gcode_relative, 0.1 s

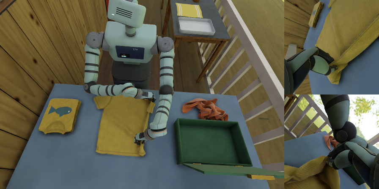R 396 168 871, 0 38 -92, -1 92 38, 0, tips 14 37 103, 19 48 105, 4 45 104. L 675 116 848, 26 14 -95, 6 99 16, 0, tips 14 -35 103, 18 -48 105, 3 -48 104. Base. Camera 875 85 1697, -53 2 -85, -5 100 5

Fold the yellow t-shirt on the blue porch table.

T1 G91 G1 X-0.2 Y2.0 Z-1.5 A0.4 B0.4 C0.0 S0.0
T2 G91 G1 X0.0 Y0.0 Z0.0 A-0.3 B0.5 C0.0 S0.5
